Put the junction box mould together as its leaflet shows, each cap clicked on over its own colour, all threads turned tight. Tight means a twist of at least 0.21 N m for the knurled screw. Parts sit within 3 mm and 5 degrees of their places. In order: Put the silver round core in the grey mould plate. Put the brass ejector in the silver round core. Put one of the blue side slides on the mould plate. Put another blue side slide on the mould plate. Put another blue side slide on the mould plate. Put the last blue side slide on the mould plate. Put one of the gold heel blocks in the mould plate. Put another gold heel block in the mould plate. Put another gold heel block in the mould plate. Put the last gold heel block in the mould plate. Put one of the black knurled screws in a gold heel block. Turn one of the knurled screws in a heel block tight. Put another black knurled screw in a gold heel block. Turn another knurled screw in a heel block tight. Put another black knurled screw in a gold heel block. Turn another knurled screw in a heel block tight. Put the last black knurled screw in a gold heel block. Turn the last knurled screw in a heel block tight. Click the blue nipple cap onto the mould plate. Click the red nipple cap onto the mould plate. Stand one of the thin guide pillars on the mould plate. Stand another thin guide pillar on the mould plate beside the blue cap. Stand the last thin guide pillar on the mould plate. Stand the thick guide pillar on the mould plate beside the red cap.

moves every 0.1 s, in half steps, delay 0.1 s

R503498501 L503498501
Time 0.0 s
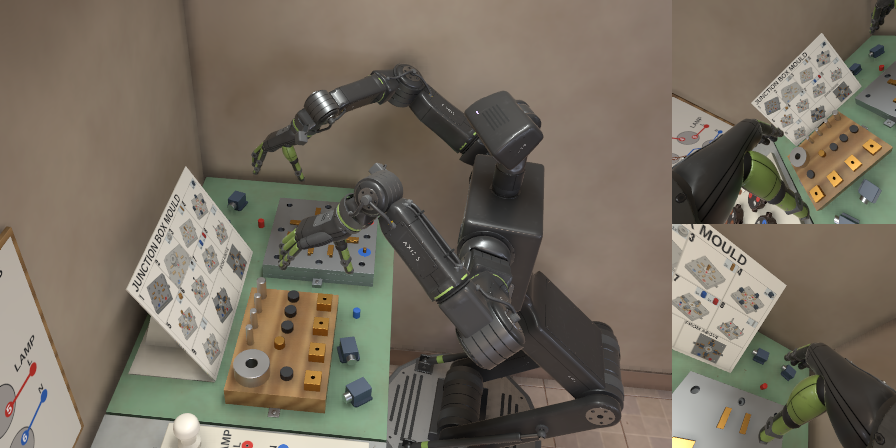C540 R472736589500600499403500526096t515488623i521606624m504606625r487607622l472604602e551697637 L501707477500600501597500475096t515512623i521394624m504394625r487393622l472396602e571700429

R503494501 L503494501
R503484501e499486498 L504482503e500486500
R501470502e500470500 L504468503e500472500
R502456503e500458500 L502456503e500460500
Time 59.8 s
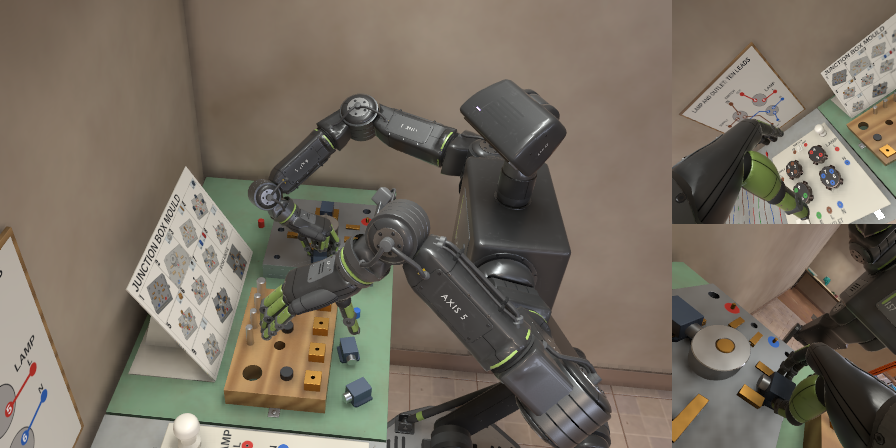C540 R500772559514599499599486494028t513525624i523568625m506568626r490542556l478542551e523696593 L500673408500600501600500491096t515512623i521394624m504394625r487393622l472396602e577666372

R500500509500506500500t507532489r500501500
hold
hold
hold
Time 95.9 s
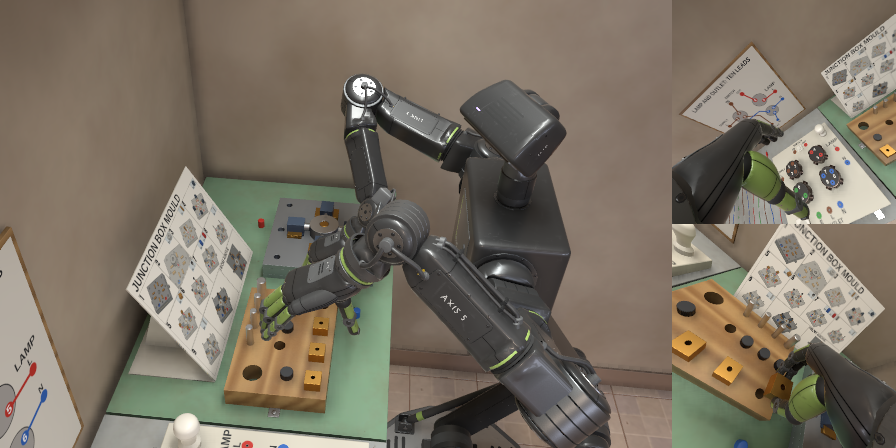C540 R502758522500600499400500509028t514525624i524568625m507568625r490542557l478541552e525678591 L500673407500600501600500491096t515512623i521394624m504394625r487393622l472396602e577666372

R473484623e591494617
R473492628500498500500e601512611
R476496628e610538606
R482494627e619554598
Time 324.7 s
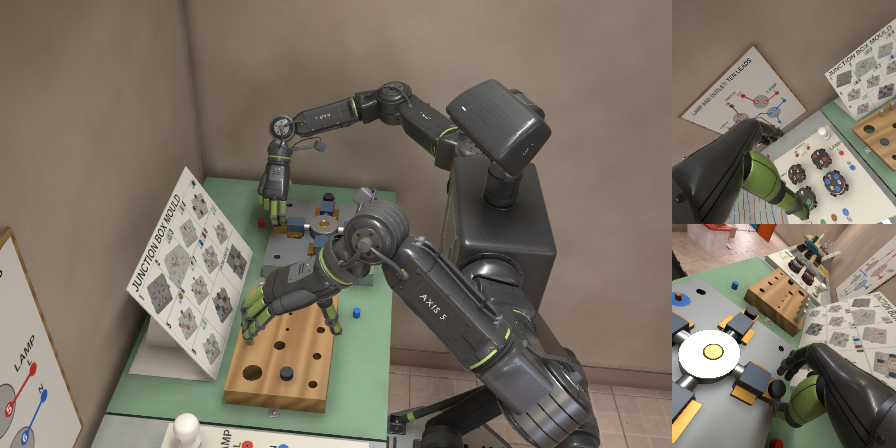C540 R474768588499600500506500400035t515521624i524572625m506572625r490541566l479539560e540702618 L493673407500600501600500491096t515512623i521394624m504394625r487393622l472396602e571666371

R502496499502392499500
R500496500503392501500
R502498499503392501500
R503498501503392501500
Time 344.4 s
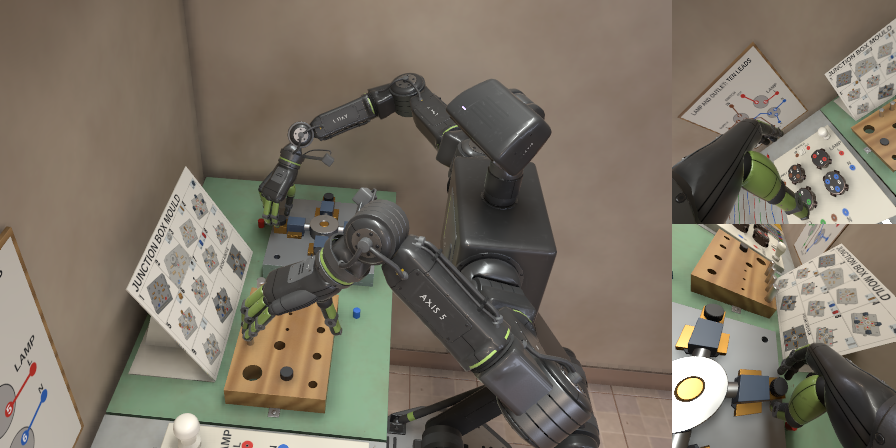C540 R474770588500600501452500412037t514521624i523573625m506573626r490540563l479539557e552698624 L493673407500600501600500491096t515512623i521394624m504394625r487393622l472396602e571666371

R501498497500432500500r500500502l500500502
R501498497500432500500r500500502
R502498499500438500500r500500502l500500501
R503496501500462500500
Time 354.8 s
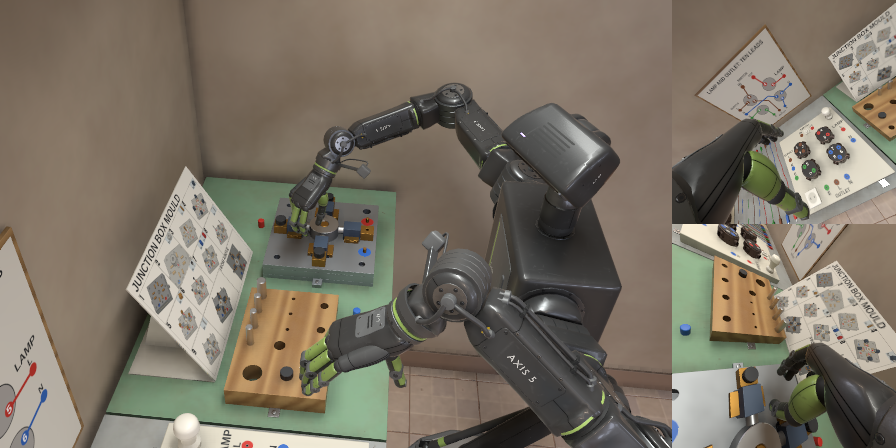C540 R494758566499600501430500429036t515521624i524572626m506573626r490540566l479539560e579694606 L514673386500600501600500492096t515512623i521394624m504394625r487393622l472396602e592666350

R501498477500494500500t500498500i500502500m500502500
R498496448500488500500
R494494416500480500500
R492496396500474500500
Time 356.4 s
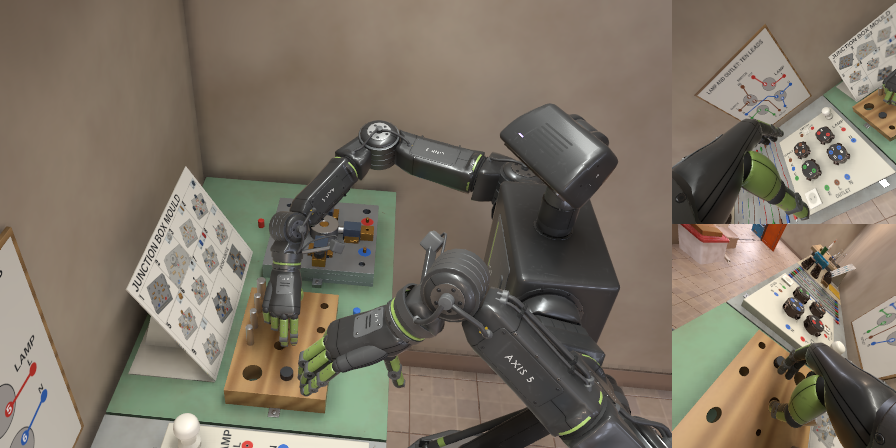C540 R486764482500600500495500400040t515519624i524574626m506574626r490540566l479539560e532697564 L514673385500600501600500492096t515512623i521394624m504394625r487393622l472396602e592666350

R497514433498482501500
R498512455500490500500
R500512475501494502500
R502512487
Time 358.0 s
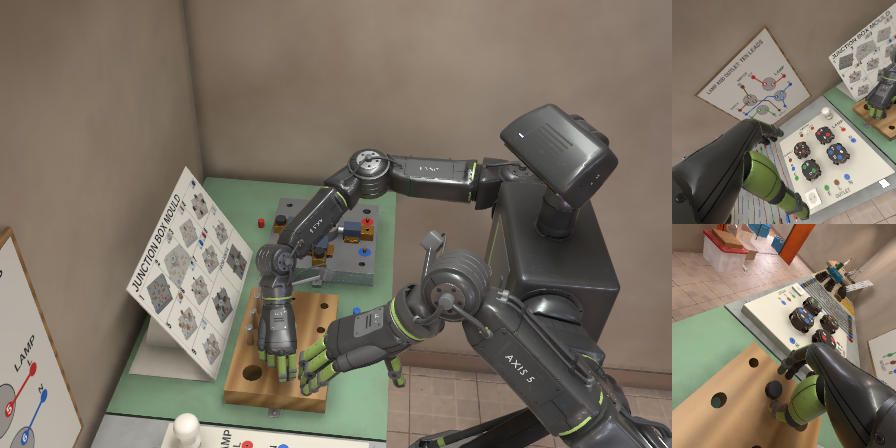C540 R484770468500600500508500400040t515519624i524574626m506574626r490540566l479539560e526704546 L514673386500600501600500492096t515512623i521394624m504394625r487393622l472396602e592666350

hold
R501516502
R503530501
R503524501
hold
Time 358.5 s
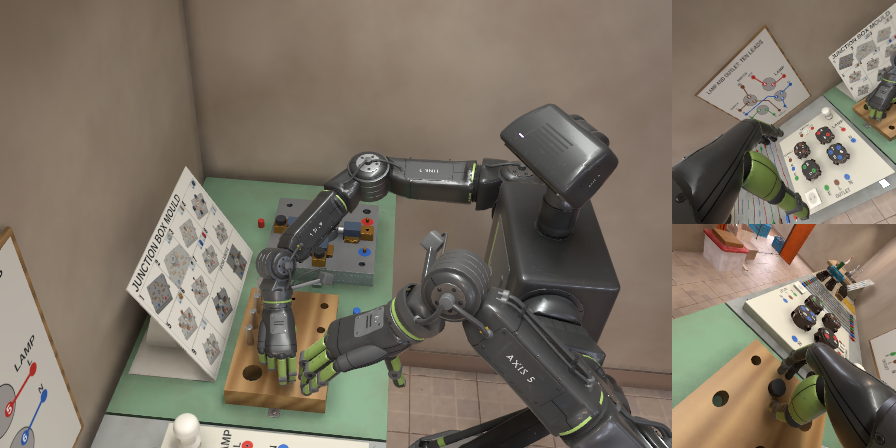C540 R484775468500600500508500400040t515519624i524574626m506574626r490540566l479539560e527707546 L514673386500600501600500492096t515512623i521394624m504394625r487393622l472396602e592666350

hold
hold
Rt500513500i500487500m500487500
hold
Rt500509500i500494499m500492499
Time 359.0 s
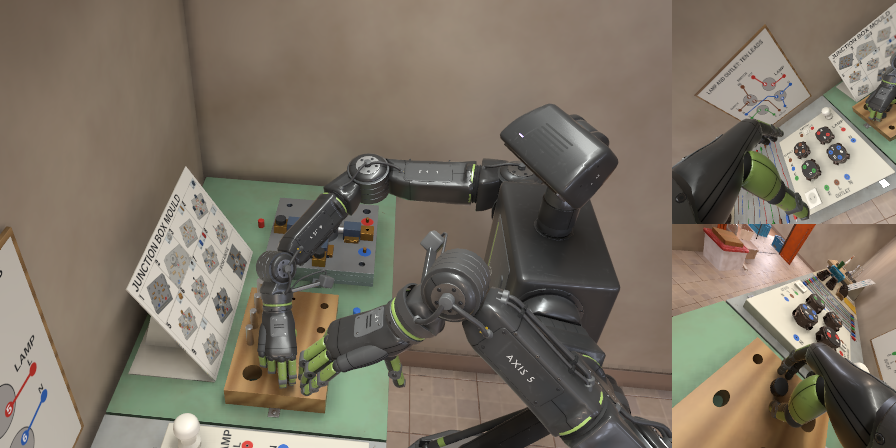C540 R484775468500600500508500400027t515526625i524567626m506568626r490540566l479539560e527707546 L514673386500600501600500492096t515512623i521394624m504394625r487393622l472396602e592666350

Rt501505498i499497498m500498498l500500499
Rt502514495i499493497m500495496r500500497l500500498
Rt502521492i498489496m500491495l501500497
Rr500500497
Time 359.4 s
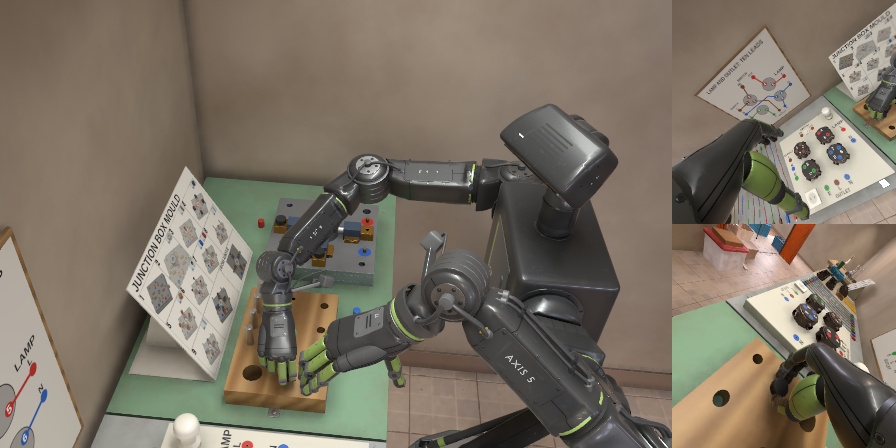C540 R484775468500600500508500400021t515529624i524565625m506565625r490540564l479539558e527707546 L514673386500600501600500492096t515512623i521394624m504394625r487393622l472396602e592666350

Ri498488497m500490497r500500497l501501497
Rt502520494i499488497
Rr500500497l500500498
Rr500501497l500500498
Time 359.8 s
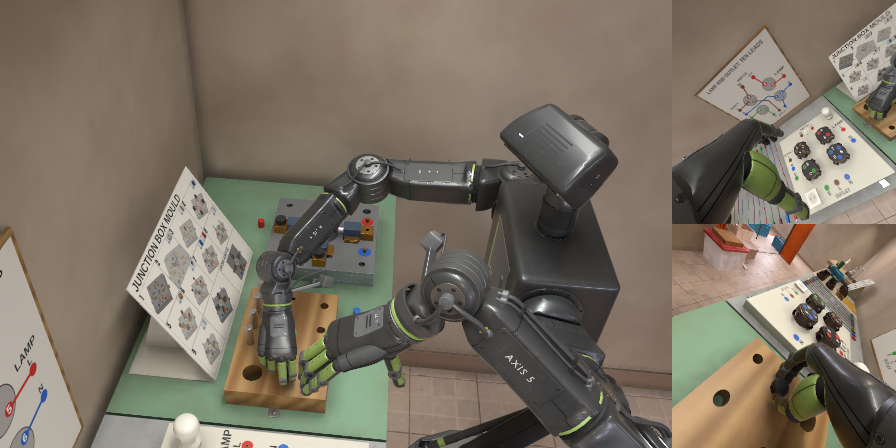C540 R484775468500600500508500400020t515530624i524565625m506565625r490540561l479540555e527707546 L514673386500600501600500492096t515512623i521394624m504394625r487393622l472396602e592666350

R503488501
R503472501t502520493r500501498l500501498
R501460502
R503454501
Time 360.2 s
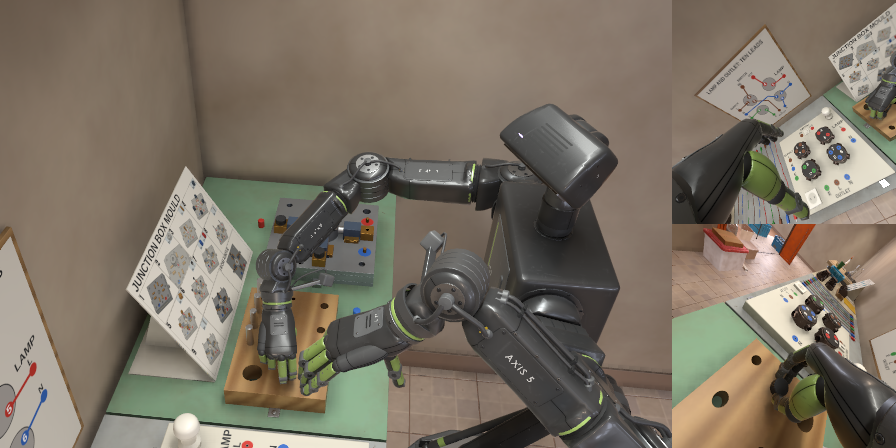C540 R484772467500600500508500400020t515530624i524564625m506565625r490541558l479540553e526704546 L514673386500600501600500492096t515512623i521394624m504394625r487393622l472396602e592666350

R504452503r500501499l500501499
R505452504
R511452524500498500500
R524454555500496500500r499501499l500501499
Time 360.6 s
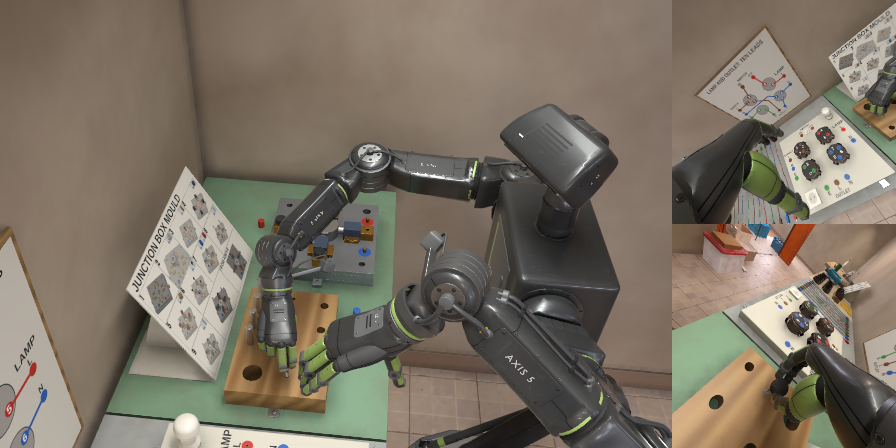C540 R485762468500600500508500400020t515530624i524564625m506565625r490542557l478541552e527698549 L514673385500600501600500492096t515512623i521394624m504394625r487393622l472396602e592666350

R536460588500492500500
R545470608500490500500
R548478618499490498500
R549482619499490498500
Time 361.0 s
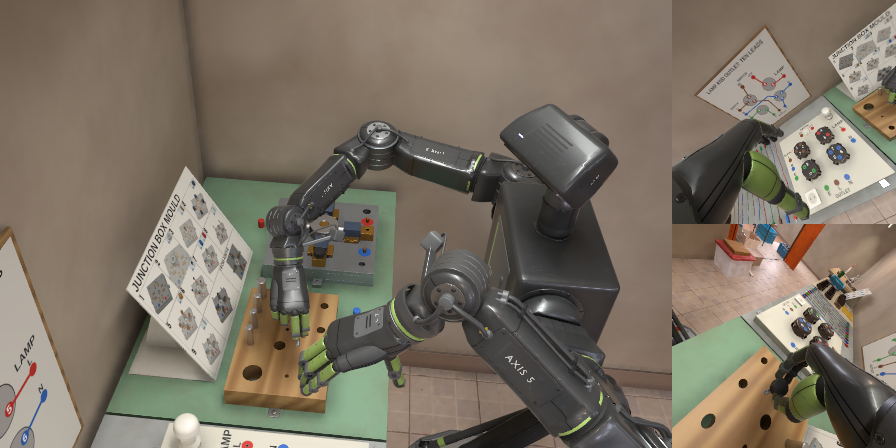C540 R492755487499600500514500401020t515530624i524564625m506565625r490543556l478542551e535694569 L514673386500600501600500491096t515512623i521394624m504394625r487393622l472396602e592666350

R548482618502490499500
R550482617502488499500
R551482618499488498500
R550486621499488498500
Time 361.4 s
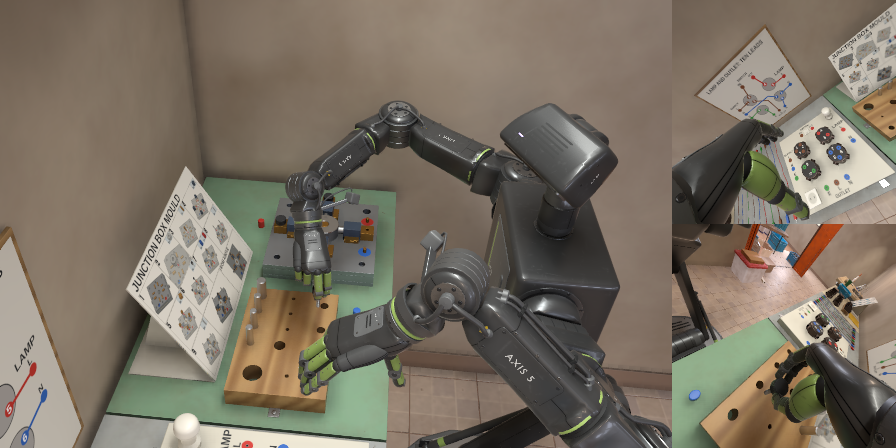C540 R502751512499600500522500402020t515530624i524564625m506565625r490543556l478542551e550694588 L514673386500600501600500492096t515512623i521394624m504394625r487393622l472396602e592666350

R548490622502490499500e576500563
R547494620502490499500e576498554
R549498619501488497500
R549502619501488497500
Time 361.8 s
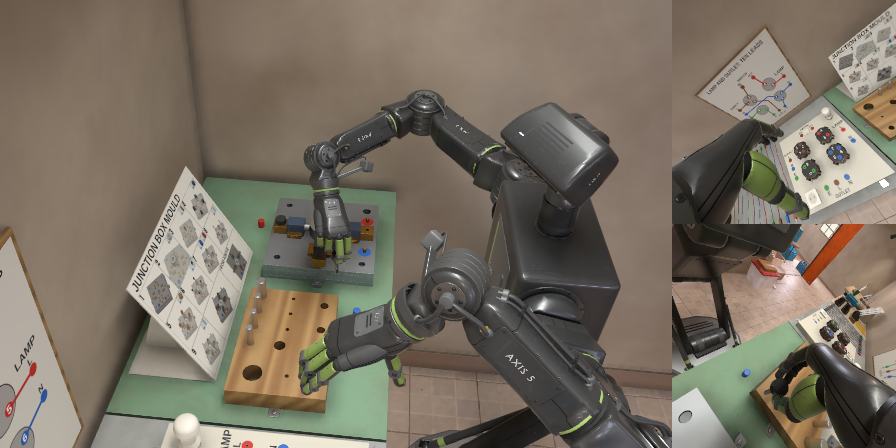C540 R513749538499600500529500404020t515530624i524564625m506565625r490543556l478542551e567694600 L514673386500600501600500492096t515512623i521394624m504394625r487393622l472396602e592666350

R549500619500490500500
R550500621500490500500
R548502618502488499500
R544502611502490499500
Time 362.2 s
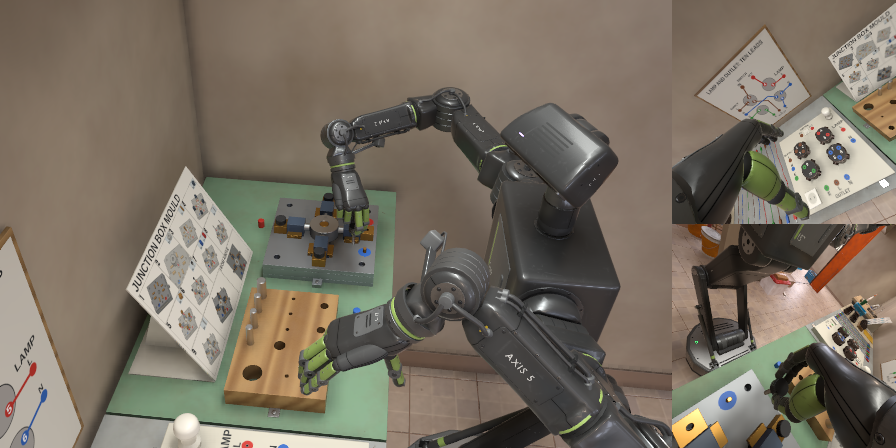C540 R523750563499600499536500407020t515530624i524564625m506565625r490543556l478542551e582697607 L514673386500600501600500492096t515512623i521394624m504394625r487393622l472396602e592666350

R536504592502492499500
R527510568502494499500
R516516541502496499500
R509518520
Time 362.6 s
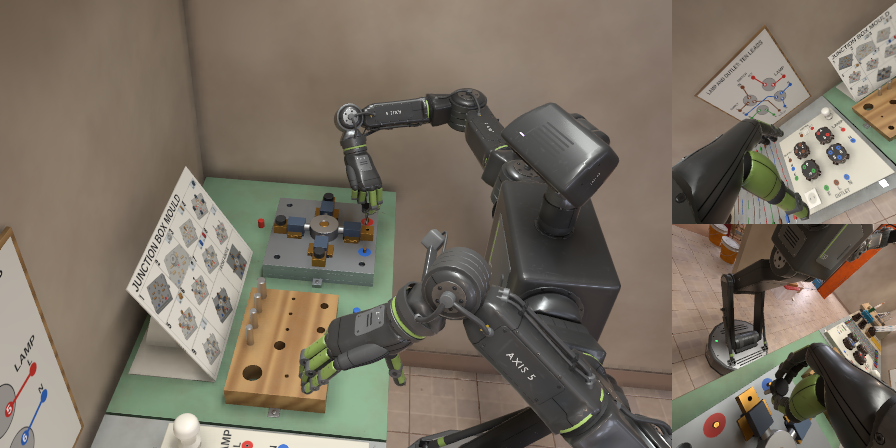C540 R530751580499600500541500409020t515530624i524564625m506565625r490543556l478542551e589698608 L514673386500600501600500492096t515512623i521394624m504394625r487393622l472396602e592666350

R504516507502498499500
R501512502
R500506500
hold
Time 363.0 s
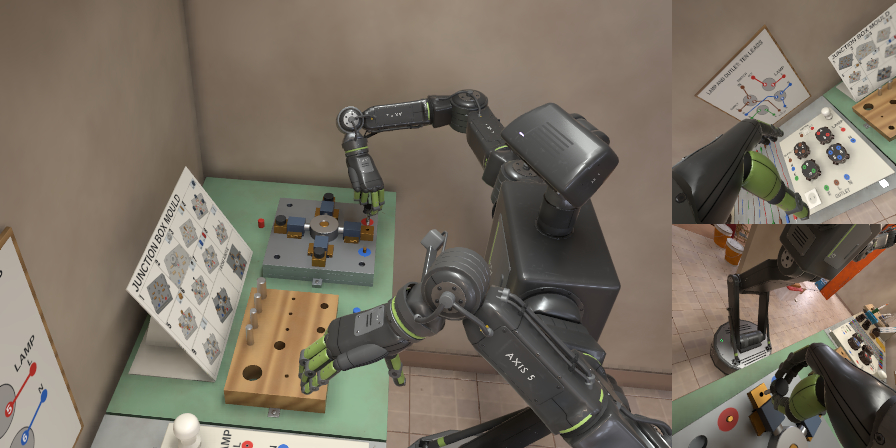C540 R531755582500600500542500409020t515530624i524564625m506565625r490543556l478542551e589699609 L514673386500600501600500492096t515512623i521394624m504394625r487393622l472396602e592666350

hold
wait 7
R501498497
hold
hold
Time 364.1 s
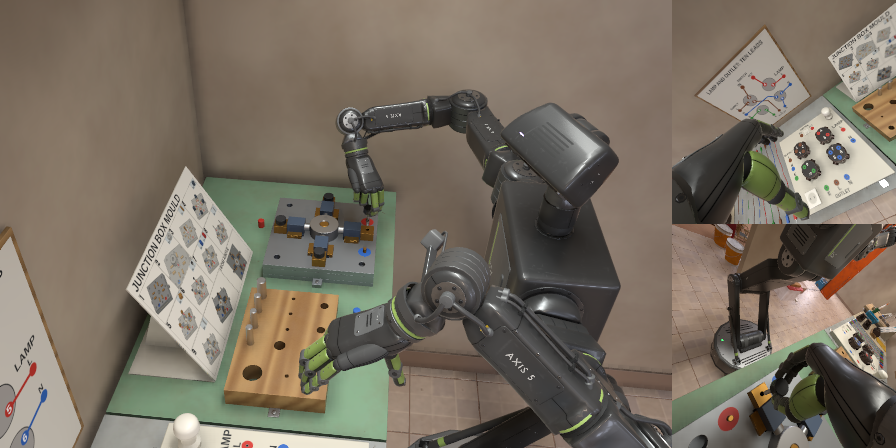C540 R531755582500600500542501409020t515530624i524564625m506565625r490543556l478542551e589699609 L514673386500600501600500492096t515512623i521394624m504394625r487393622l472396602e592666350

R502498499
Rt503521493
R502500499
R502506499
R503510501
R503510501
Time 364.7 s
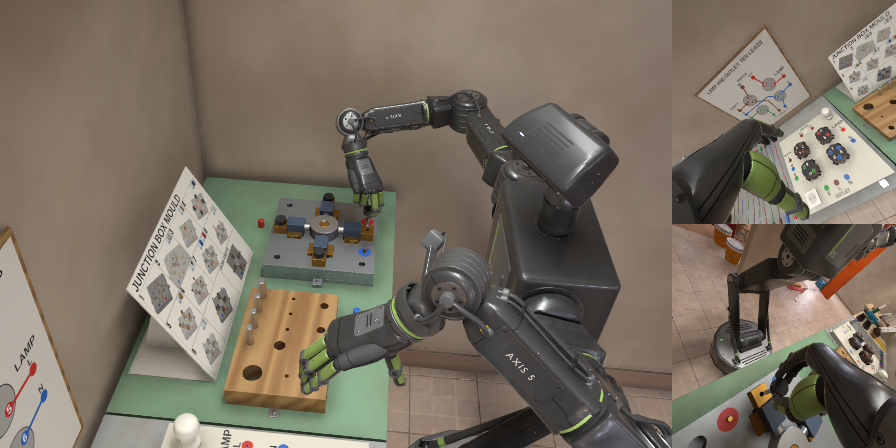C540 R531756582500600500542500409020t515530624i524564625m506565625r490543556l478542551e589699609 L514673386500600501600500492096t515512623i521394624m504394625r487393622l472396602e592666350

R502508499
hold
hold
hold
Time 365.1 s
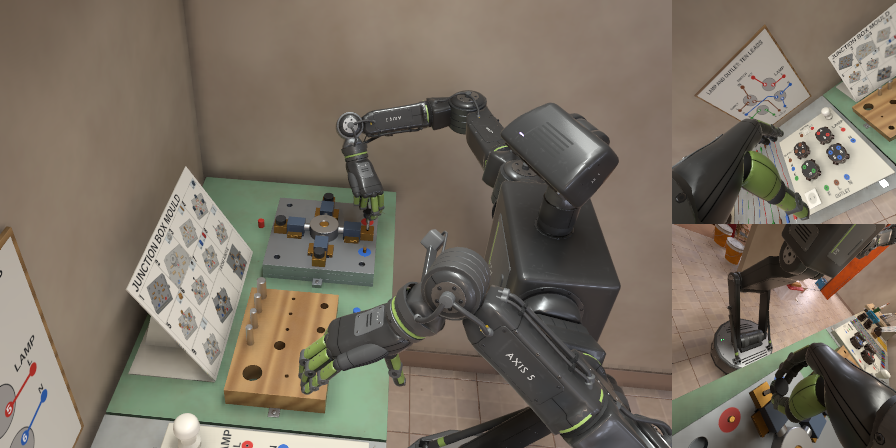C540 R531758582500600500542500409020t515530624i524564625m506565625r490543556l478542551e589700609 L514673386500600501600500492096t515512623i521394624m504394625r487393622l472396602e592666350

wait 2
R501498502
R501500502499500498500
R501504502
R500504500
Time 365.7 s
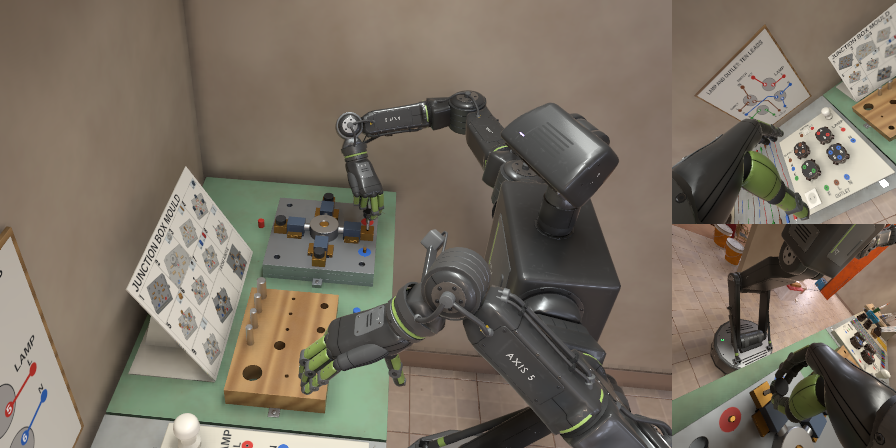C540 R531758582501600500542500409020t515530624i524564625m506565625r490543556l478542551e589700609 L514673386500600501600500492096t515512623i521394624m504394625r487393622l472396602e592666350

R500504500
R502504499
hold
hold
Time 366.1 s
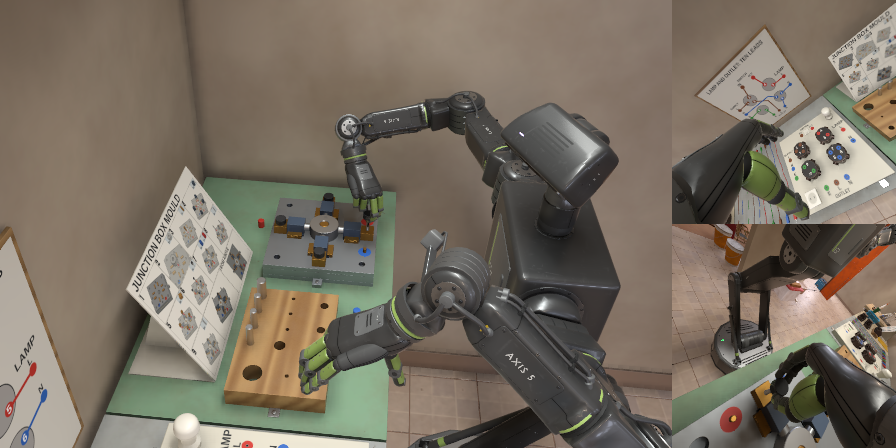C540 R531760582501600500542500409020t515530624i524564625m506565625r490543556l478542551e588700608 L514673386500600501600500492096t515512623i521394624m504394625r487393622l472396602e592666350

hold
R500512500
R500526500e497500502
R502532499e496500500
R502530499e496502500
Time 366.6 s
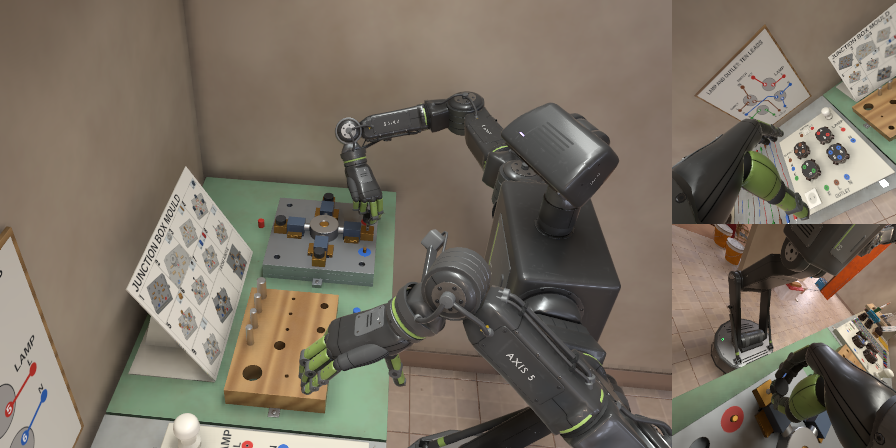C540 R531763582501600500542500409020t515530624i524564625m506565625r490543556l478542551e588700608 L514673386500600501600500492096t515512623i521394624m504394625r487393622l472396602e592666350

R502524499
R502514499
R502506499
hold
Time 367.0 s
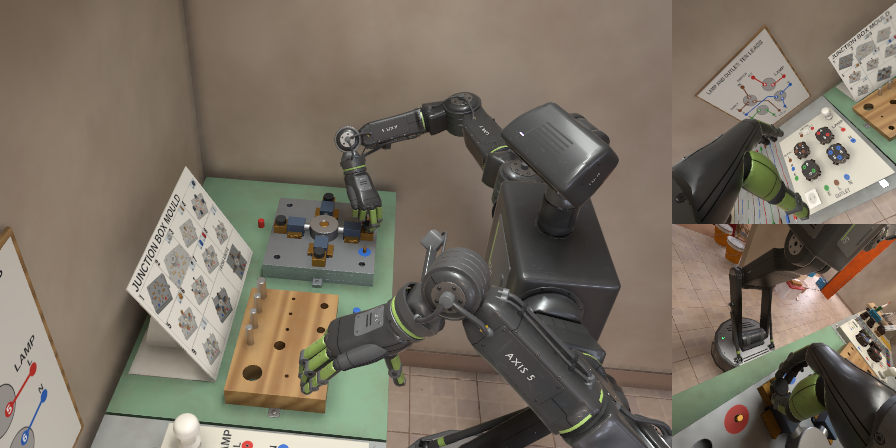C540 R531769582501600500542500409020t515530624i524564625m506565625r490543556l478542551e587701608 L514673386500600501600500492096t515512623i521394624m504394625r487393622l472396602e592666350

hold
R500500500500520500500
R500500500500544500500
R503500501500570500500
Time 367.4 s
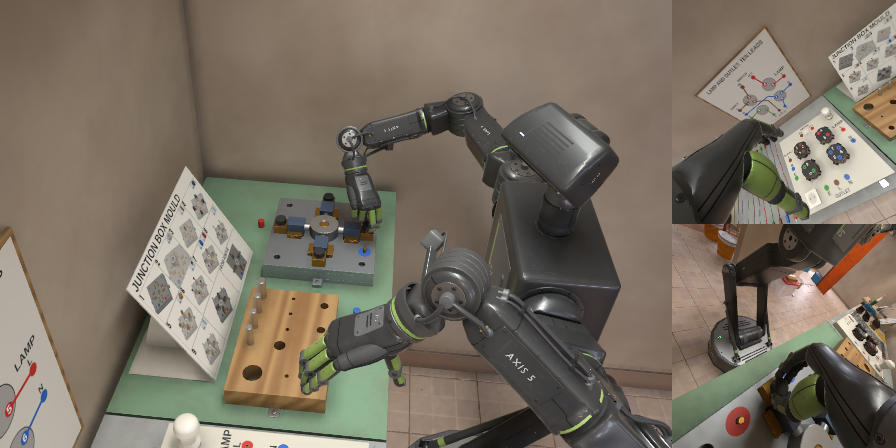C540 R531768582501600500528500404020t515530624i524564625m506565625r490543556l478542551e590701609 L514673386500600501600500491096t515512623i521394624m504394625r487393622l472396602e592666350

R501502502500588500500
R500500500500584500500
R500500500500564500500
R500500500498536501500
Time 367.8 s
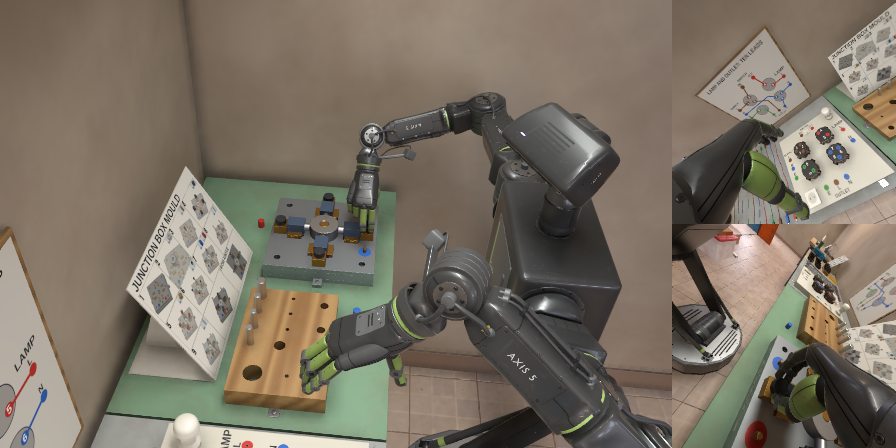C540 R531768582501600500477500403020t515530624i524564625m506565625r490543556l478542551e602701610 L515673386500600501600500492096t515512623i521394624m504394625r487393622l472396602e592666350

hold
hold
hold
R500498500t502516495i498491497m499493497
R500496500501498502500t501505498i499497499m500498499
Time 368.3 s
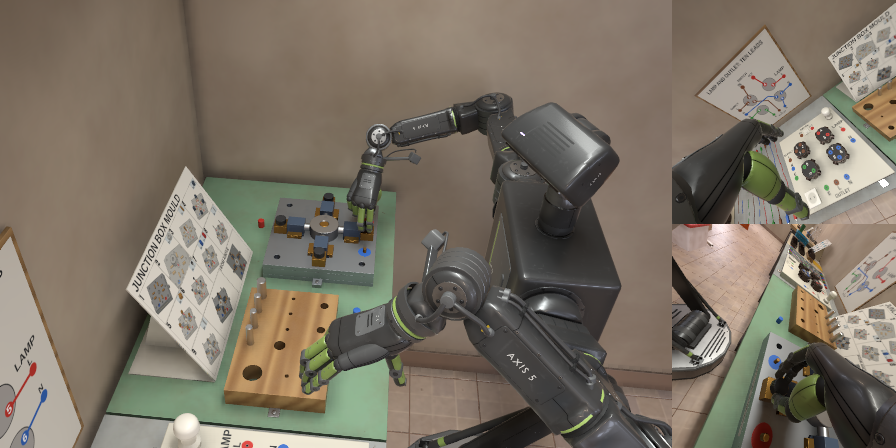C540 R531768582501600499467500406020t515530624i524565625m506565625r490543556l478542551e606701610 L515673386500600501600500492096t515512623i521394624m504394625r487393622l472396602e592666350

R499494498501496502500t500499500i500501500m500501500
R501492497501492502500t500497500i500503500m500503500
R501492497500482500500t500496500i500505500m500505500
R500494500500470500500t500494500i500506500m500506500r500500503l501498504
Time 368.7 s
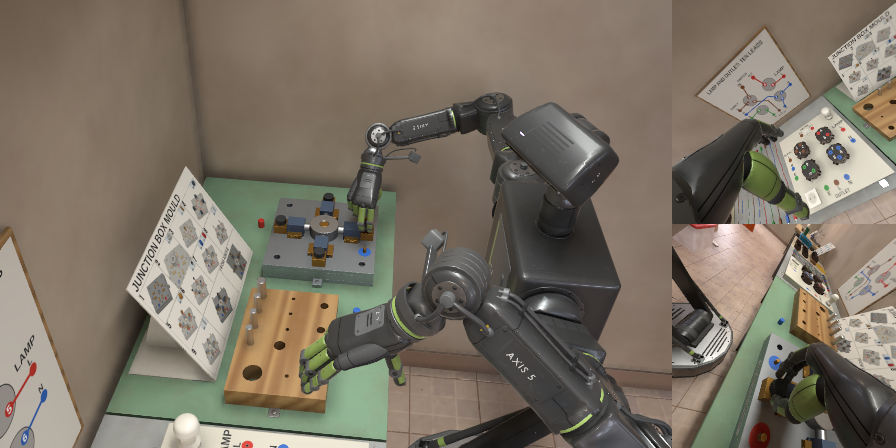C540 R531767582500600500474500403027t515526624i524568625m506568625r490543556l478542551e605701610 L514673386500600501600500492096t515512623i521394624m504394625r487393622l472396602e592666350

R500498500500450500500m500504500r500499504l500499503
R500500500500432500500m500501500r500498507l501498505
R500500500502416499500i499500500r500499504l500499503e423496493
R500498500502404499500r500501503l500500503
